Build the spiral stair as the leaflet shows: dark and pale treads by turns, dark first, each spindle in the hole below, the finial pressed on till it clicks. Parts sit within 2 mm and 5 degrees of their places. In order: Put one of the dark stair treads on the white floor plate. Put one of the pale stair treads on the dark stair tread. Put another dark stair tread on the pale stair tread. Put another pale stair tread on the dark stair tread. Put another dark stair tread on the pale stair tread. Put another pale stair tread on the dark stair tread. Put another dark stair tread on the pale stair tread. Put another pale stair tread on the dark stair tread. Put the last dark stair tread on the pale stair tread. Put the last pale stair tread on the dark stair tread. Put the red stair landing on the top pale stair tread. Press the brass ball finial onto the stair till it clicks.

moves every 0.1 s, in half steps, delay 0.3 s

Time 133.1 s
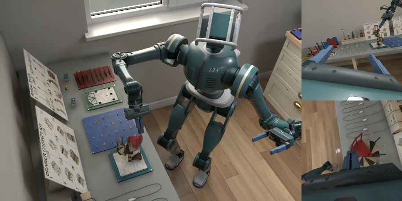C547 R499796475521582447408499462003e468770574 L633785454409507460466541585110e677834530

R498492505
R496478513
R480470531500506500500
R458474553500518500500
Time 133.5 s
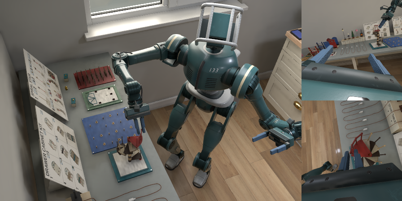C547 R499795476521582447408499462015e467770574 L633785454409507460466541585110e677834530

R439490573500528500500
R428506578500536500500
R425516577499538498516
R423520578500538500500
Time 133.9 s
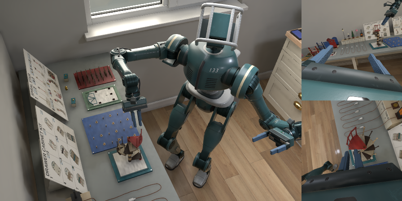C547 R489791488513582444403499476015e464768585 L633785454409507460466541585110e677834530

R423522581500540500500
R423522581500540500500
R423522581500540500500
R422520579500538500500
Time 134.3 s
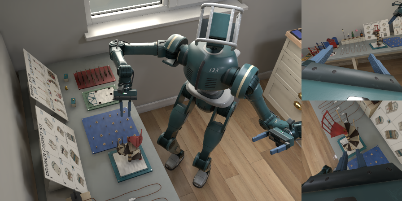C547 R473795505496582442400499505031e461770605 L633785454409507460466541585110e677834530

R423520581500538500500
R424520580500540500500
R424522583500540500500
R424522583501540502500
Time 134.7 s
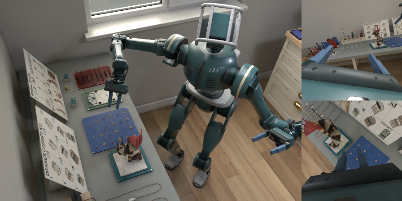C547 R458799520482581444405499530031e464771624 L633785454409507460466541585110e677834530

R424520583501540502500
R424520583500538500500
R423522585500538500500
R423522585500540500500
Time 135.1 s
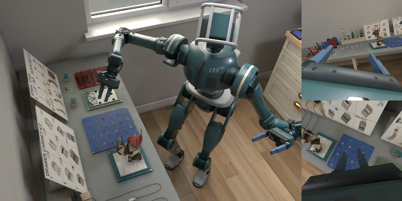C547 R442803537466581452417499556031e469771638 L633785454409507460466541585110e677834530

R426520584499540503500
R424520584499540503500e518500531
R425520586500540500500e516502526
R425518586500540500500e512500519
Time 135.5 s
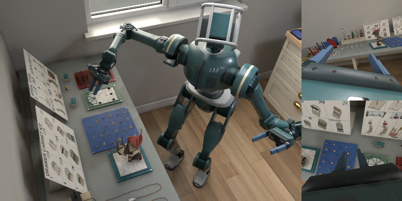C547 R426808555454581463437500578031e474769647 L633785454409507460466541585110e677834530

R425520586501540502500e507498514
R427522585501540502500e506498508
R427520585499540503500e500500504
R427520585501540502500e500502500
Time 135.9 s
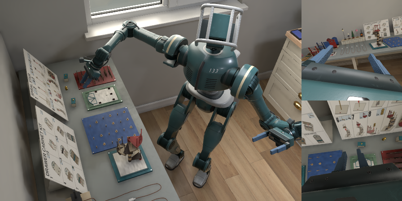C547 R410812574445580478462500593031e477769651 L633785454409507460466541585110e677834529

R430526582501538502500
R434540577501538502500
R443554564498538501500
R455568548500536500500
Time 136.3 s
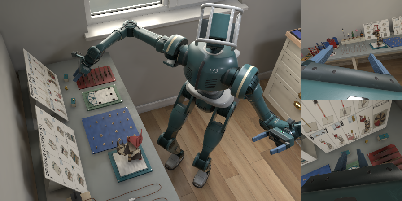C547 R395817592440580494490500600031e477770651 L633785454409507460466541585110e677834529

R468578530501532502500
R480584517501528502500
R486574507501520502500
R490556503
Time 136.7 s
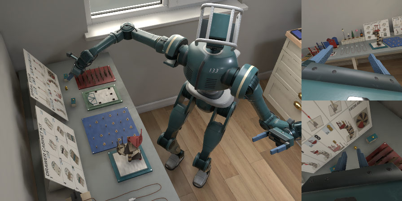C547 R384831603440580510517500599031e473772645 L633785454409507460466541585110e677834529

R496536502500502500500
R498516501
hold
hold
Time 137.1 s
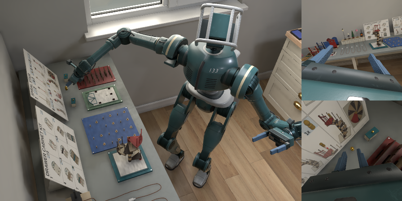C547 R382843604441579516526500597031e470775640 L633785454409507460466541585110e677834529

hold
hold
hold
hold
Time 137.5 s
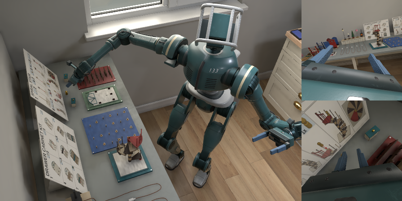C547 R382844604441579516526500597031e470775639 L633785454409507460466541585110e677834529

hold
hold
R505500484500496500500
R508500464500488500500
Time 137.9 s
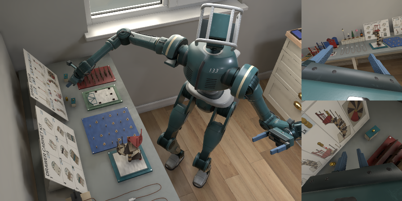C547 R382844604441579516525500597031e470775639 L633785454409507460466541585110e677834529

R513500434500480500500
R516500417500474500500
R516500426500476500500
R512502449499484498500
